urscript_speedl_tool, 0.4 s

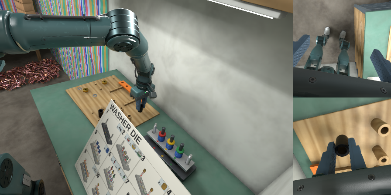R 41 568 648, 0 100 0, -75 0 -66, 23. L -683 199 700, 0 100 0, 94 0 33, 110. Base. Camera 637, 8 62 78, 99 -12 0

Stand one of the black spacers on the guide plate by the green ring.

speedl(in_tool([0.127, 0.019, -0.173, 0.00, 0.00, 0.00]), a=5) # right
rq_move(222) # right
speedl(in_tool([0.000, 0.000, 0.000, 0.00, 0.00, 0.00]), a=5) # left
rq_move(0) # left
set_base([0.000, 0.000, 0.000])
